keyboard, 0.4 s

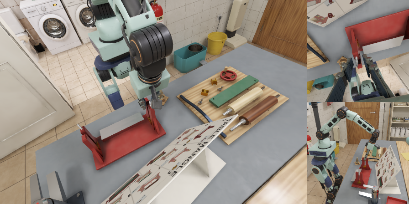R -63 412 362, -15 94 29, -89 0 -46, 31. Base. Camera 1407, -8 75 66, 99 11 0

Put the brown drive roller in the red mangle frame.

> d25 r64 w1 e5 z34
